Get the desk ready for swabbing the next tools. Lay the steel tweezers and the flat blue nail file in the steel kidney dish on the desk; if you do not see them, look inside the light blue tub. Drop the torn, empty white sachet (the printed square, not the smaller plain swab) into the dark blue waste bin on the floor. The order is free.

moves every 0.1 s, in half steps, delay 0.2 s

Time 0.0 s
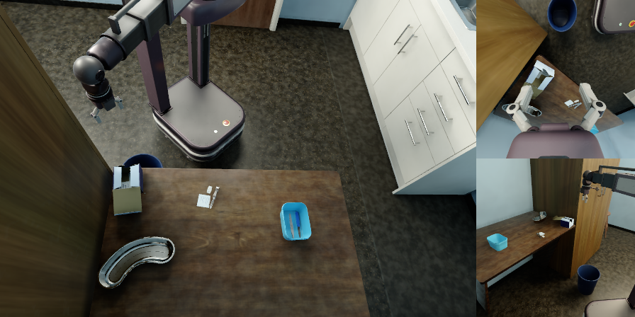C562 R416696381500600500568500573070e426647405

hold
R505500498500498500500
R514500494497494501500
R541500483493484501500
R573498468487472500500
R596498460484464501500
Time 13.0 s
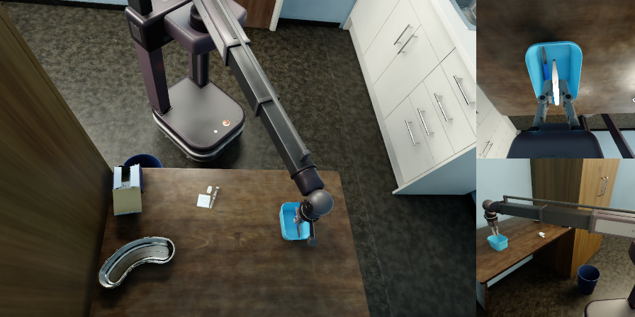C562 R578734309500600499400500495008e568685333

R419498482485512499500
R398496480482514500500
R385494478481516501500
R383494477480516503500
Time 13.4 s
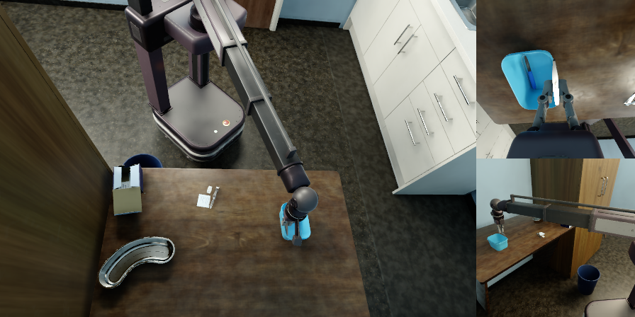C562 R564734306500599490400500502008e558685335

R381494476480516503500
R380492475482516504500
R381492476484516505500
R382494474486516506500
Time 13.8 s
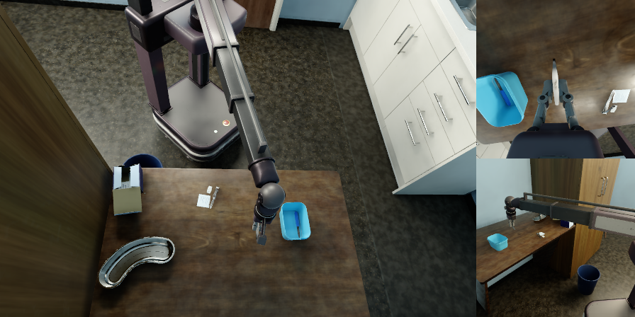C562 R538732301496597476401500515008e536685338

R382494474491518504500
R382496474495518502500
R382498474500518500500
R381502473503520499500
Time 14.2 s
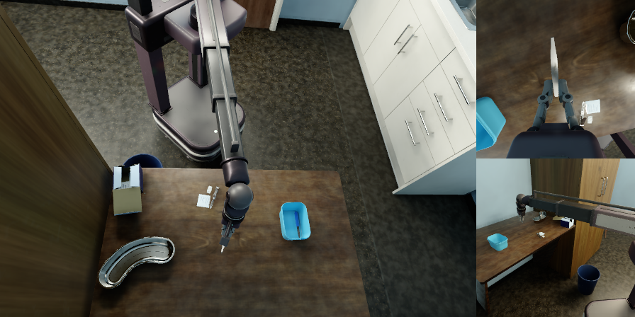C562 R509731295489594468404499529008e510685336

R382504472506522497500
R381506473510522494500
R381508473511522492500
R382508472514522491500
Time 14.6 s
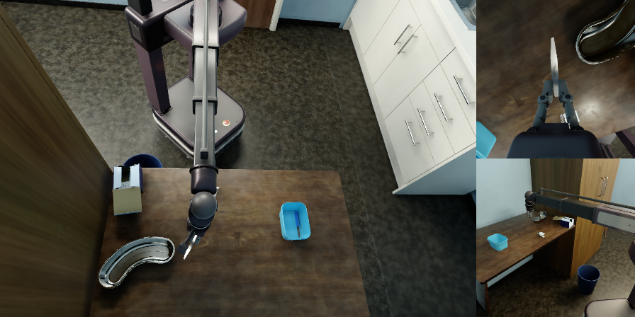C562 R482732289488596474410500544008e488685328

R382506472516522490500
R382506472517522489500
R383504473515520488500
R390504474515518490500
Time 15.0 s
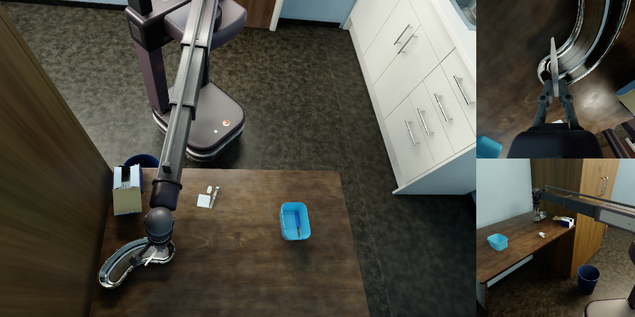C562 R459733284491599485417501556008e469685318

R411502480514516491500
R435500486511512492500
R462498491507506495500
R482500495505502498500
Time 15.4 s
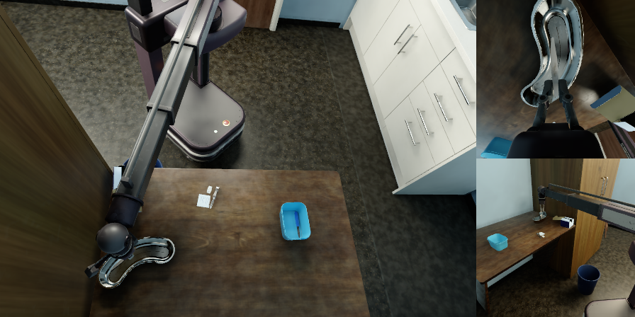C562 R436734279499600498426501567008e441685305

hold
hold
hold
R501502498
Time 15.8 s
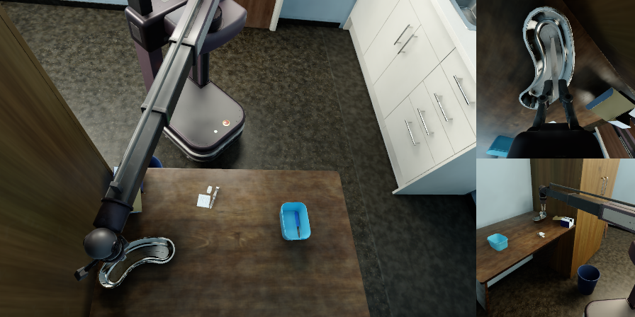C562 R434734278500600500427500568008e439685303

R501516498e500516500
R500532500e500532500
R500546500e499542502
R500556500e499544502
R500556500e499544502
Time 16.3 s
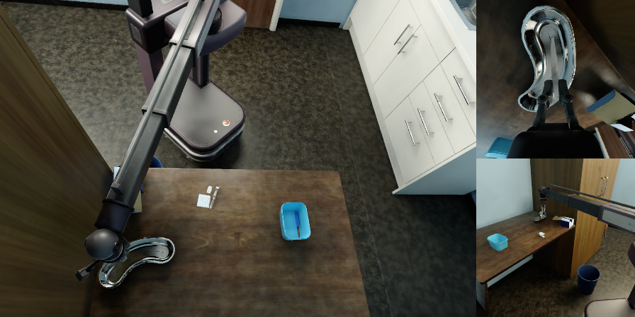C562 R434739278500600500427500568008e439691303

R500558500e499544502
R500556500e500544500
R500552500e500544500
R500540500e500540500
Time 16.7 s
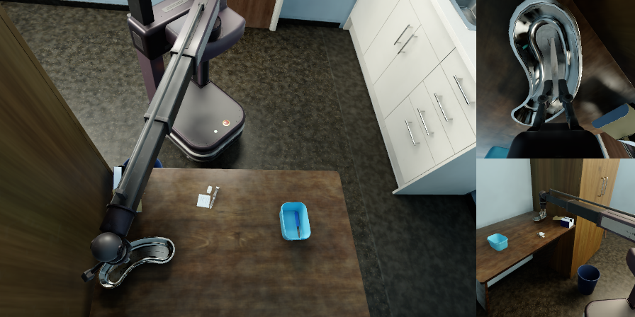C562 R434748278500600500427500568008e439699303

hold
hold
hold
R500500500500500500510
